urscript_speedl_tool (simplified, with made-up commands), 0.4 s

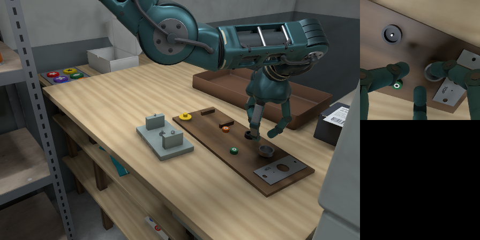R 206 343 576, 0 100 0, 41 0 -91, 32, tips 0 -25 152, 21 12 152, -21 12 152. Base. Camera 407, 1 48 88, 100 -2 0

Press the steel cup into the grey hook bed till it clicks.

speedl(in_tool([-0.005, 0.036, 0.000, 0.01, -0.01, 0.16]), a=5)
rq_move(199)
set_thumb([0.000, 0.000, 0.000])
set_index([0.000, 0.000, 0.000])
set_middle([0.000, 0.000, 0.000])
set_base([0.000, 0.000, 0.000])
